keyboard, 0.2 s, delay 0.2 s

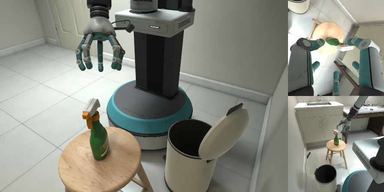R -143 261 565, 1 86 -51, -84 -27 -47, 104, tips 0 -60 146, 57 -19 147, 35 49 147, -35 49 146, -57 -19 147. Camera 1002, -1 56 83, 100 2 0

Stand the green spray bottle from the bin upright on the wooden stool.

esc
